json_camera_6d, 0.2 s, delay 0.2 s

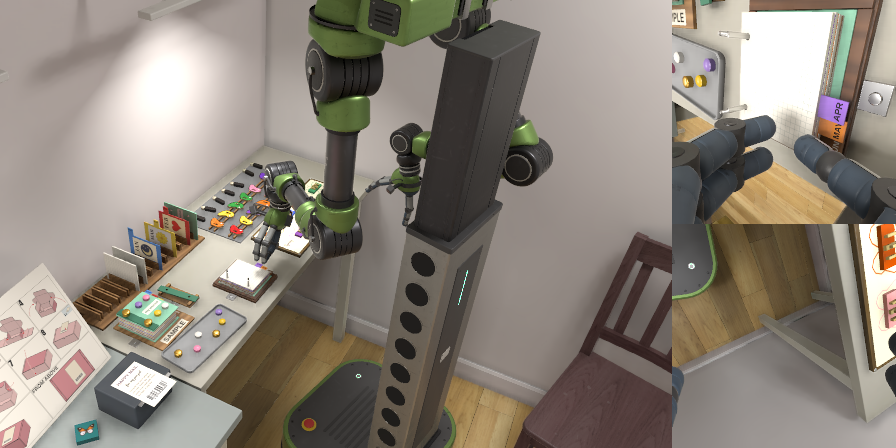R 157 -59 1878, -39 56 73, -68 -71 18, 126, tips 0 -75 146, 12 74 147, -12 74 147. L -200 91 1726, -33 94 -3, 27 12 95, 12, tips 0 15 146, 12 -14 147, -12 -14 147. Base. Camera 1179, 8 -80 -59
{"right": {"position": [0.157, -0.059, 1.878], "rotation": [-0.621, 0.424, -0.659, -0.680, -0.710, 0.184], "gripper": 0.126, "thumb": [0.000, -0.075, 0.146], "index": [0.012, 0.074, 0.147], "middle": [-0.012, 0.074, 0.147]}, "left": {"position": [-0.200, 0.091, 1.726], "rotation": [-0.902, -0.310, 0.300, 0.275, 0.123, 0.954], "gripper": 0.012, "thumb": [0.000, 0.015, 0.146], "index": [0.012, -0.014, 0.147], "middle": [-0.012, -0.014, 0.147]}, "base": [0.000, 0.000, 0.000]}

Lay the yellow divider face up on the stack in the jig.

{"right": {"position": [0.157, -0.059, 1.878], "rotation": [-0.622, 0.424, -0.658, -0.680, -0.710, 0.185], "gripper": 0.126, "thumb": [0.000, -0.075, 0.146], "index": [0.012, 0.074, 0.147], "middle": [-0.012, 0.074, 0.147]}, "left": {"position": [-0.289, 0.050, 1.720], "rotation": [-0.902, -0.312, 0.298, 0.347, -0.115, 0.931], "gripper": 0.012, "thumb": [0.000, 0.015, 0.146], "index": [0.012, -0.014, 0.147], "middle": [-0.012, -0.015, 0.147]}, "base": [0.000, 0.000, 0.000]}
